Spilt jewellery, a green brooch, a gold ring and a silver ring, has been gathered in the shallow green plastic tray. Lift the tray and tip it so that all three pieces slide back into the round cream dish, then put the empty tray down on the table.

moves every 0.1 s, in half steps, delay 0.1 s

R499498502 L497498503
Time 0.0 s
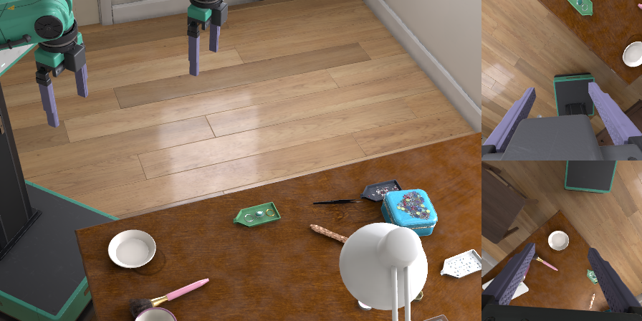C546 R437711478500600500539500592080e370668457 L495722532500600500461500408080e461674598

R499502502 L497502503
R497512503e503514500 L499512502e500516497
R497526503e502528501 L499528502e500530497
R499538502e502538501 L499538502e500540497
R499546502e503544500 L499546502e503546500
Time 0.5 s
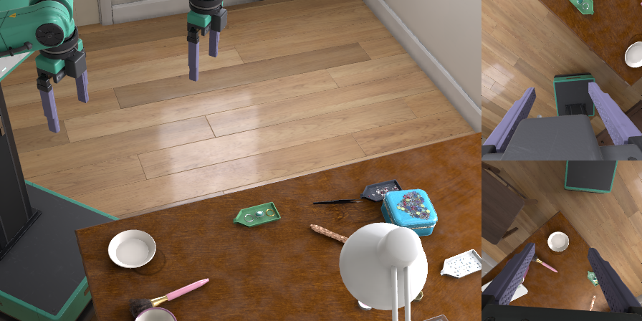C546 R437715478500600500540500592080e370671457 L495726533500600500461500408080e461677598

R499550502e503546497 L499550502e503548500
R499544502e503542500 L497544503e501542498
R497538503e502540501 L497538503e500540497
R497536503e502540501 L497536503e500542497
R499540502e503542500 L499540502e501544498
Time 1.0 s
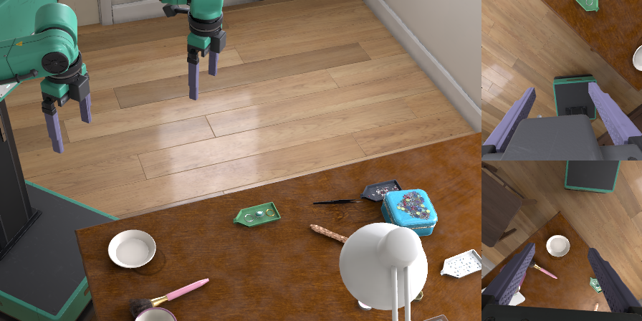C546 R437728478500600500540500592080e370683457 L495739533500600500461500408080e461689599

R499538502e503538500 L499538502e500540497
R499536502e502536501 L499536502e500538497
R499536502e502538501 L499536502e500540497
R497538503e503540500 L499538502e500542497
R497538503e503540500 L499538502e500540497
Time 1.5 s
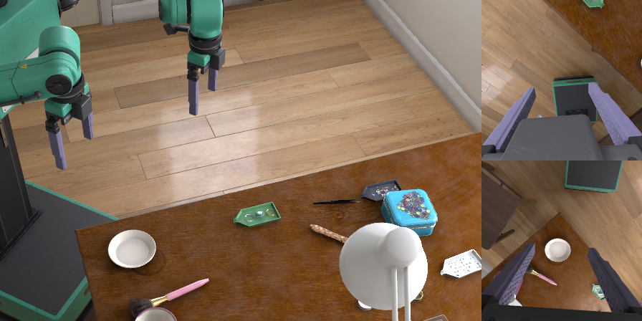C546 R437739478500600500539500592080e370693457 L495750533500600500461500408080e461700598

R499534502e503538503 L499534502e500538497
R499524502e503534505 L497524503e498536496
R499510502e503520503 L497512503
hold
hold
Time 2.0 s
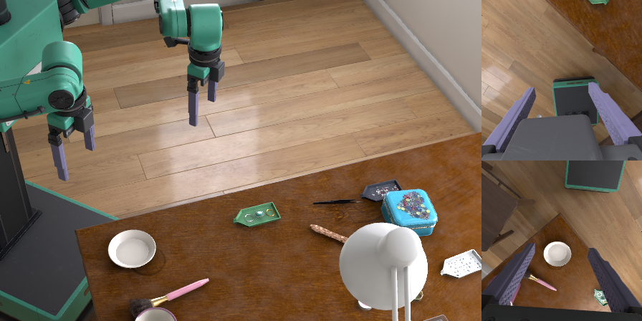C546 R437745478500600500539500592080e370703457 L495757533500600500461500408080e461709598

hold
L499500502
hold
R511502506503506500500
R527506509506512499500e528506500
R553512514510522500500
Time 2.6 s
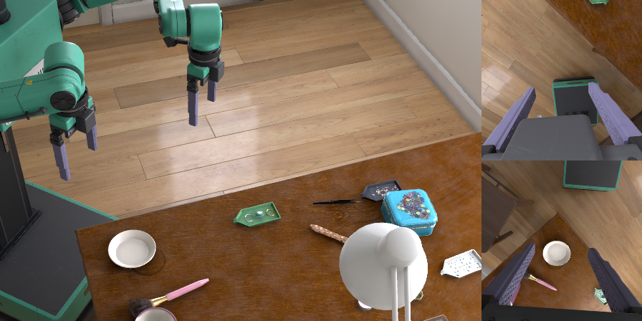C546 R439746478500600502542498591080e371702457 L495757533500600500461500408080e461709598

R579518520516534500500
R595522523520542498500
R599524523522546498500
R600524526522548498500
R600524526522550498500
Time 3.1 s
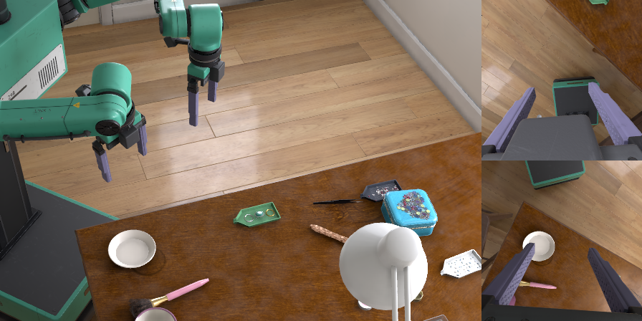C546 R462752483503598518571485569080e388704461 L495757533500600500461500408080e461709598

R599526523525552497500
R601530522527556496500
R601532522527558496500
R598532522528560497500
R592534520528562497500e539540521
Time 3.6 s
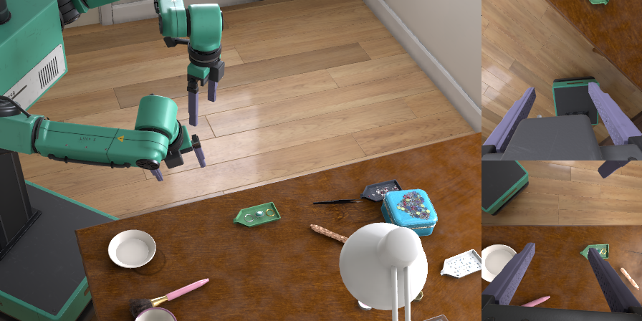C546 R489760490517592536594474520080e405713468 L495757533500600500461500408080e461709598

R586536518528564497500e530536517
R577534516530564498500
R570536512531562497500
R563536507529562495500
R556538507528562497500
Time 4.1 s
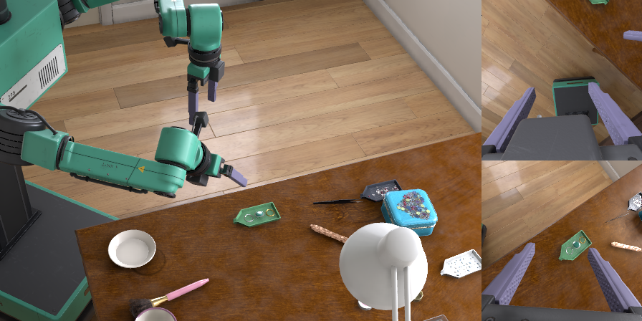C546 R511770494541580543588477458080e413723472 L495757533500600500461500408080e461709598

R547538505530564498500
R539540503530564498500
R530540501527560499500
R524540499525556497500
R514536498518540497500
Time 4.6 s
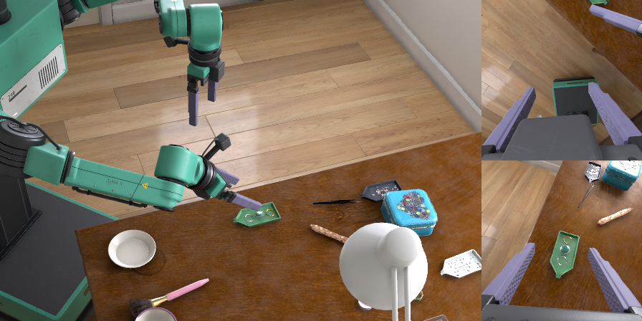C546 R523782495564569533550495413080e412729470 L495757533500600500461500408080e461709598

R506534499508518499500
R502522501
hold
hold
hold
hold
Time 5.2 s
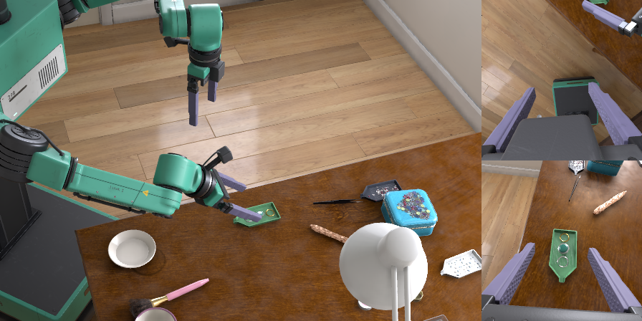C546 R525788495569567528538500407080e413731469 L495757533500600500461500408080e461709598

R496498502
R496496502
hold
hold
R500518497500500500487
R503536493500502500484
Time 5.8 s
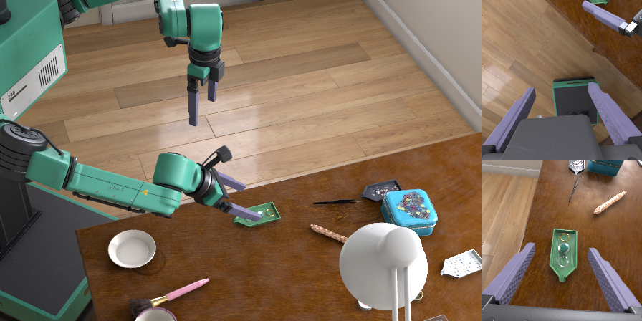C546 R525788494569567528538500407080e413731469 L495757533500600500461500408080e461709598

R504540495
R501536498500500500495
R497524500
R497514500
R497506500
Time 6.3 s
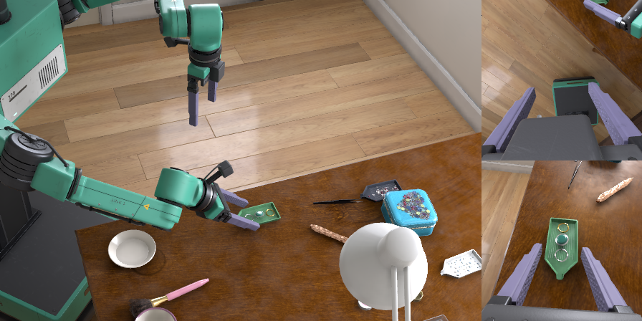C546 R525797493568567528538500407059e414738471 L495757533500600500461500408080e461709598

hold
hold
R499498502498500499488
hold
hold
R496498502
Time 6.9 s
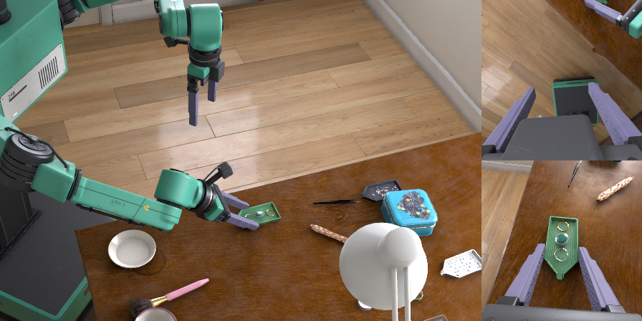C546 R526798493569567528538500407049e414739471 L495757533500600500461500408080e461709598

hold
hold
hold
R497488500
R493476497500498500500e498482496
R475462483500488500500
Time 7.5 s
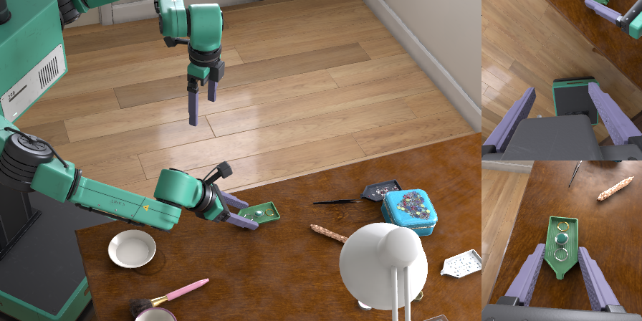C546 R525798493569567528538500407049e414738470 L495757533500600500461500408080e461709598

R454456468500476503500
R434460454499472504500
R419468448497472507500
R409478447495474509500
R406484450494476508500
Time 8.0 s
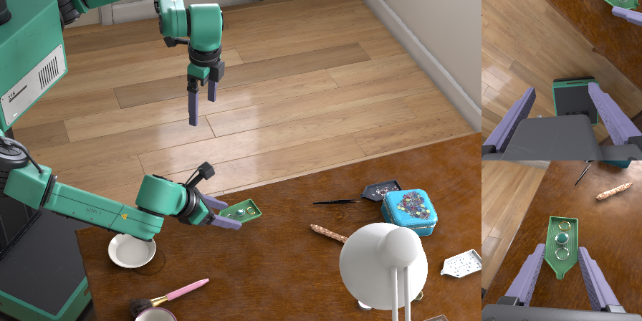C546 R512788484560570539554500416049e404733461 L495757533500600500461500408080e461709598

R406488450494478508500
R404490451494480511500
R402492449492482509500
R404494451491482511500
R404494451490480512500
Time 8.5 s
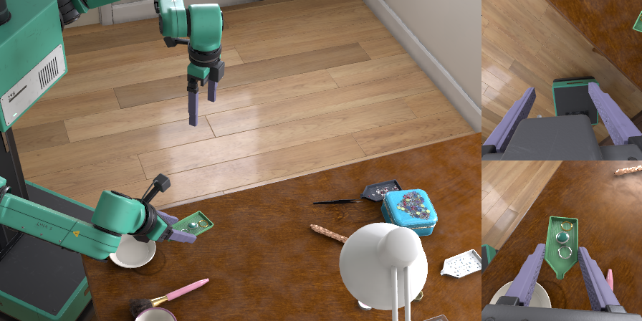C546 R487785470547576544569499428049e387729452 L495757533500600500461500408080e461709598

R402496449488480511500
R402496449487480513500
R405496452483478515500
R423498459480476515500
R444498470480478515500
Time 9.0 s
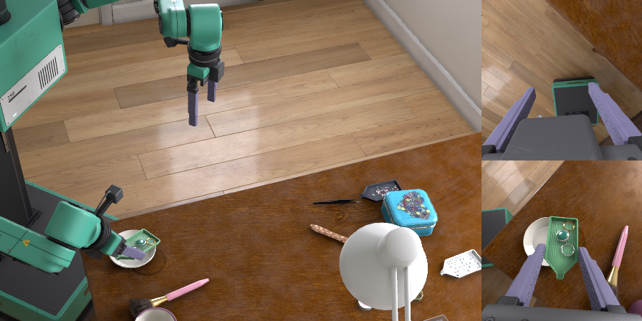C546 R461784456531585542581499442049e373728448 L495757532500600500461500408080e461709598

R470498483484484513500
R489498494488490508500
hold
hold
hold
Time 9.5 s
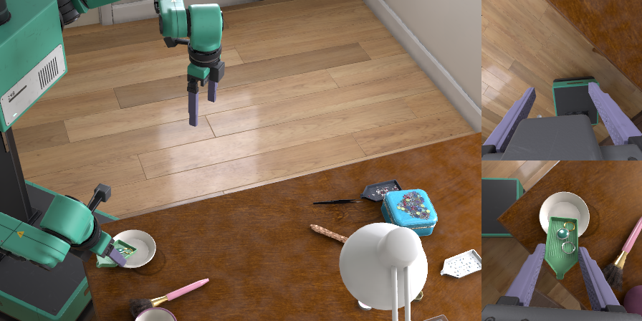C546 R454784451519592534588500453049e373726449 L495757533500600500461500408080e461709598

R499498502492496504500
R503500503485492509500
R507498503478490511500
R509498502472488513500
R507496503469486513500
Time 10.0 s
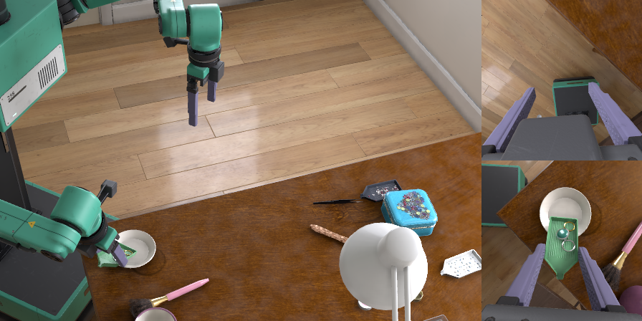C546 R455784451512596526590500457049e377724450 L495757532500600500461500408080e461709598

R509494505467486512500
R509494508467486512500
R508494512467486512500e537488517
R508496512468488511500e536494516
R507494513467488509500e536488519
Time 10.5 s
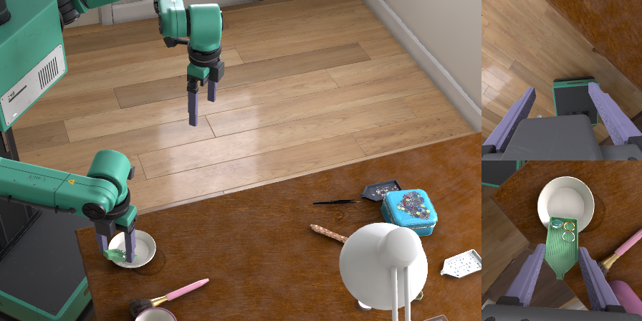C546 R458784452499600496595500469049e386718454 L495757533500600500461500408080e461709598

R507492516468486508500
R507492516468486508500
R506494515469488506500
R506494515471488505500
R503494515471488505500
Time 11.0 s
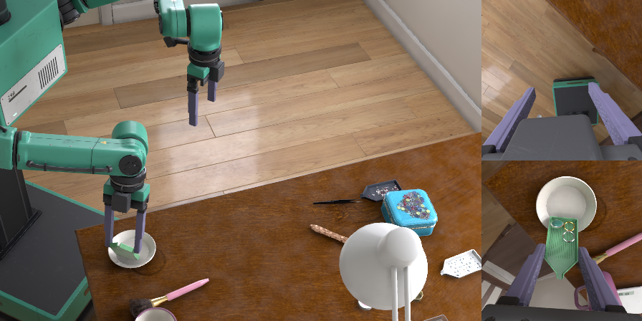C546 R460783456493594466598500481049e395713460 L495757533500600500461500408080e461709598

R503494515471488505500
R503494515472488503500
R502496517472488503500
R502496517470488502500
R502498517470490502500
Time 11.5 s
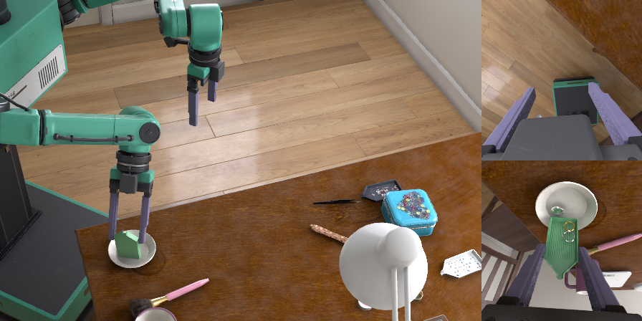C546 R462782460496581441600500493049e402710467 L495757533500600500461500408080e461709598

R499498517472490500500
R500498516474490500500
R498498512482492501500
R498500509487494500500
hold
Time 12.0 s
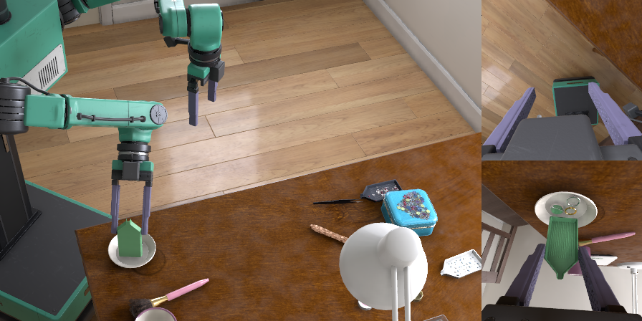C546 R462781464502564423600500502049e409708475 L495757533500600500461500408080e461709598

hold
hold
hold
hold
hold
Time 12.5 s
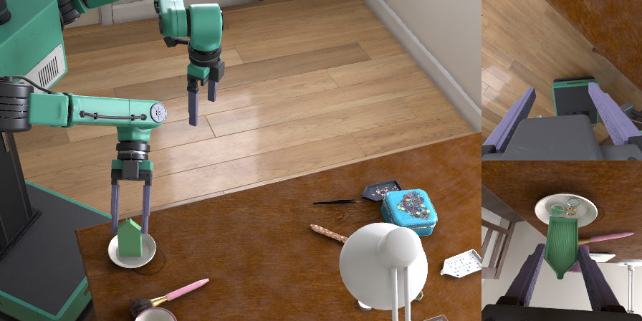C546 R462782464503562421600500503049e410708476 L495757533500600500461500408080e461709598

hold
hold
hold
hold
hold
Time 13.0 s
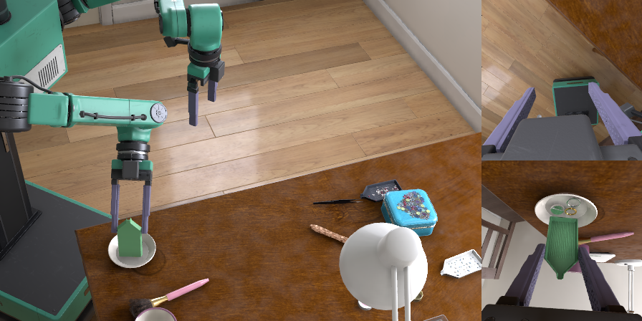C546 R462782464503562421600500503049e410708476 L495757533500600500461500408080e461709598

R497490497505504497500
R497480495513508490500
R501474493521512486500
R507472495527514483500
R514476498528516481500
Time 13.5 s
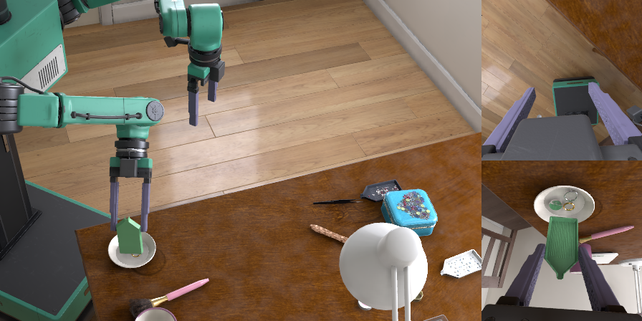C546 R462778463502569427600494498049e405707472 L495757533500600500461500408080e461709598

R522480502528516481500
R532486508528516481500
R538490513528518481500
R545494518528516481500
R549498519528516481500e515512504
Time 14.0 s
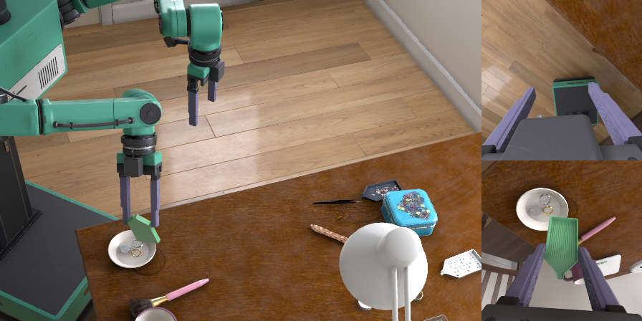C546 R470774465506585448596480478049e401708467 L495757533500600500461500408080e461709598

R556500522526516480500
R561502526528516479500
R563506527529516480500
R564508529528516481500
R566510533526514480500
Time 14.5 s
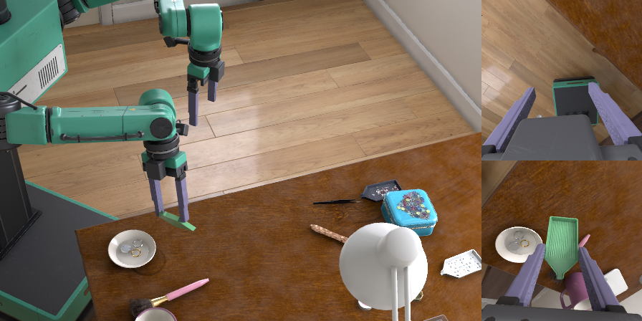C546 R486774471515594471586473457049e407713469 L495757533500600500461500408080e461709598

R566512536528514479500
R565514534528516479500
R563516533529516480500
R560518533529516480500
R556520532528516479500
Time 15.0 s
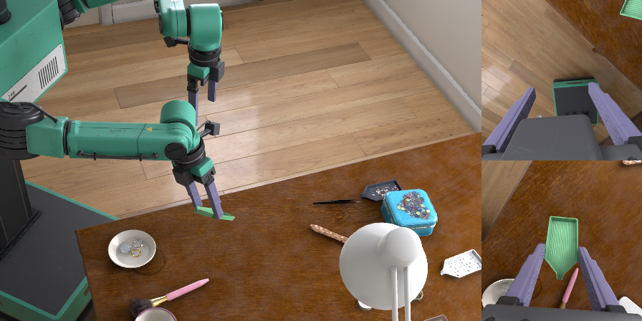C546 R504778479529595493573473437049e415722474 L495757533500600500461500408080e461709598

R552520531528516479500
R547520530528516479500
R541522528528516481500
R536524526528516481500
R530526524528516479500
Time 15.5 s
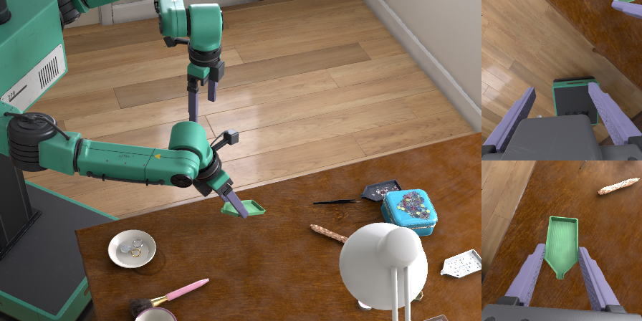C546 R518784487546588512557481420049e418731477 L495757533500600500461500408080e461709598

R522528520528516479500
R515528517529516480500
R510530516528516481500
R507532513524512483500
R502532510517510488500
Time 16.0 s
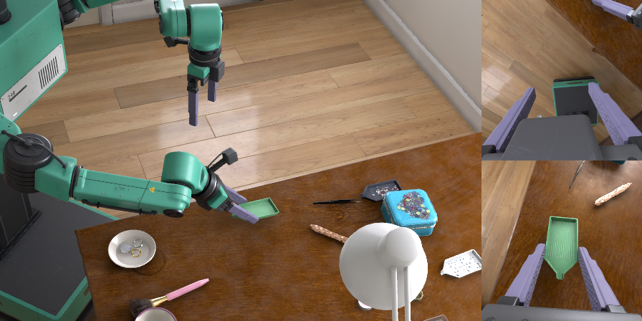C546 R525792492563573525542495409049e414742472 L495757533500600500461500408080e461709598

R499524507509506492500
R497516503
R497506503
R497502503
hold
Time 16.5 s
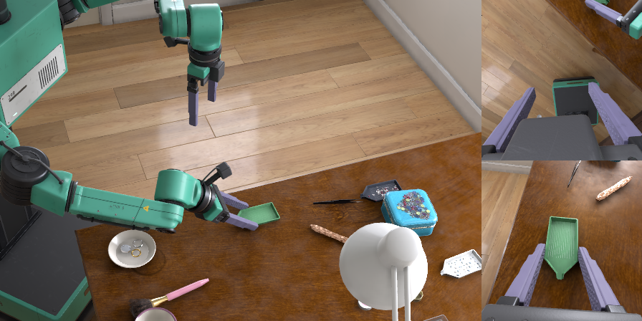C546 R525798493569567527537500407049e412748470 L495757533500600500461500408080e461709598

hold
R499500502500500500515
hold
hold
hold
R496490502
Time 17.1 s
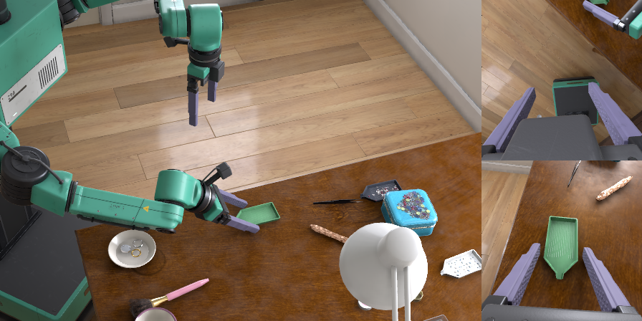C546 R525798493569567527537500407064e412748470 L495757533500600500461500408080e461709598

R496476502
R493452499500500500509
R485428496
R476414491500500500507
R468412489
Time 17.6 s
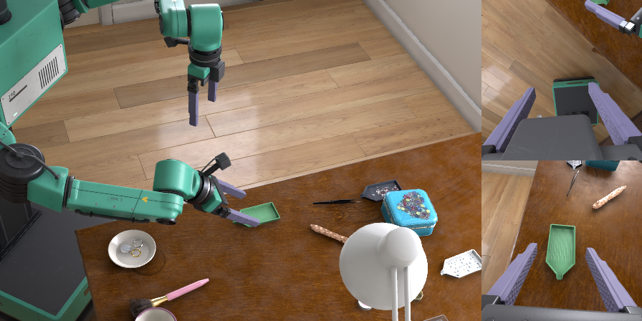C546 R524789493569567527537500407073e411742467 L495757533500600500461500408080e461709598

R468426489
R475448493
R487470497
hold
hold
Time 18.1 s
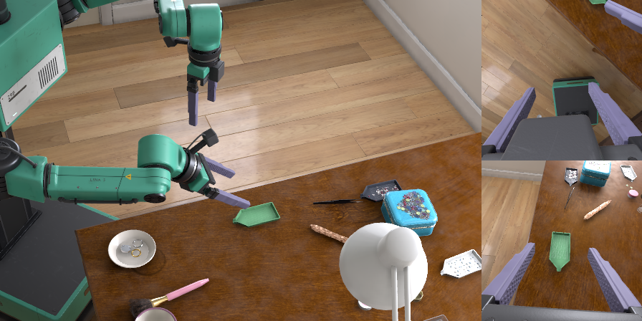C546 R518772490569567527537500407080e405734461 L495757533500600500461500408080e461709598

hold
R497498500
hold
hold
hold
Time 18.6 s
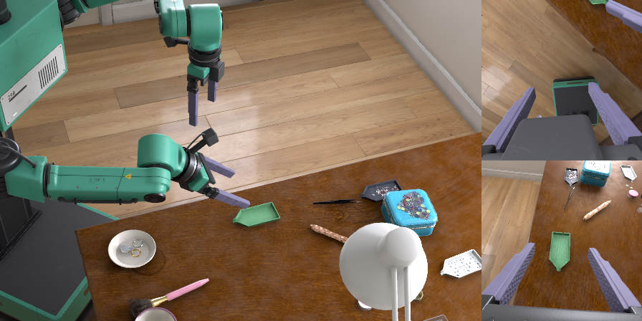C546 R518772490569567528537500407080e405734461 L495757533500600500461500408080e461709598

hold
hold
hold
hold
hold
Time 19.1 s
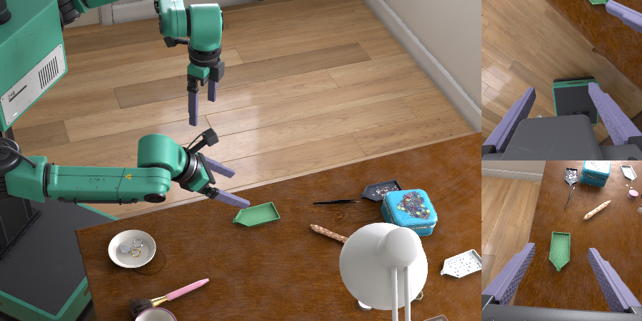C546 R518772490569567528537500407080e405734461 L495757533500600500461500408080e461709598

done
